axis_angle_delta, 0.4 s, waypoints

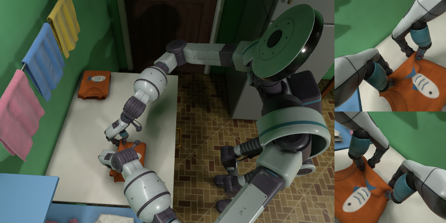R 755 33 832, -5 7 -100, 96 29 -3, 2, tips 22 37 153, 28 59 154, 5 59 154. L 757 152 834, -5 -7 -100, -94 34 3, 1, tips 22 -38 153, 29 -60 154, 7 -59 154. Base. Camera 499 642 1963, 1 -59 -81, -100 -4 1

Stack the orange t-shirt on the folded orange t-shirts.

right position: -1.7 -2.0 11.9; rotation: 0.33 -0.90 -0.29 1.3; gripper: 0.0; thumb: 0.3 2.8 -0.9; index: 0.1 -1.7 -0.8; middle: 0.1 -0.7 -0.4
left position: -1.5 -2.0 11.7; rotation: -0.47 -0.88 -0.02 1.0; gripper: 0.0; thumb: 0.2 -2.8 -0.9; index: -0.1 1.8 -0.8; middle: 0.0 0.8 -0.4
base: 0.0 0.0 0.0
